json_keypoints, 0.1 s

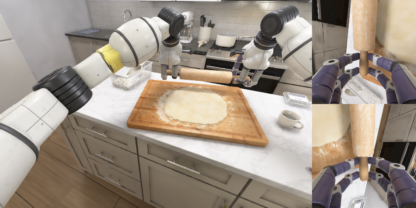R 956 -428 119, 44 -5 -90, 89 -12 44, 19, tips 29 -23 232, 29 22 232, -29 25 233, -29 -26 234. L 1008 -33 119, 48 -6 -87, -87 12 -49, 19, tips 29 22 234, 29 -23 234, -29 -26 234, -29 25 234. Camera 160 4 491, 81 5 -58, 6 -100 0
{"right": {"points": [903.4, -421.4, 226.3, 938.7, -425.5, 110.0, 973.7, -430.2, 127.5], "thumb": [29.5, -23.2, 232.2], "index": [29.5, 21.8, 232.3], "middle": [-29.5, 24.9, 232.9], "ring": [-29.5, -26.0, 233.5]}, "left": {"points": [949.6, -25.1, 224.2, 990.9, -30.4, 110.0, 1024.2, -35.0, 128.7], "thumb": [29.5, 21.5, 233.9], "index": [29.5, -22.6, 233.8], "middle": [-29.5, -25.8, 233.9], "ring": [-29.5, 25.1, 234.2]}}

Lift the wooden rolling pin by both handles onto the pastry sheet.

{"right": {"points": [871.3, -406.4, 234.7, 912.1, -411.4, 121.3, 934.1, -414.4, 132.1], "thumb": [29.5, -4.1, 223.8], "index": [29.5, -9.5, 217.9], "middle": [-29.5, -9.4, 217.3], "ring": [-29.5, 9.6, 216.7]}, "left": {"points": [918.2, -10.0, 233.0, 963.9, -16.3, 121.6, 984.6, -19.2, 132.8], "thumb": [29.5, -2.7, 222.7], "index": [29.5, 12.7, 216.3], "middle": [-29.5, 12.6, 216.3], "ring": [-29.5, -12.2, 216.7]}}
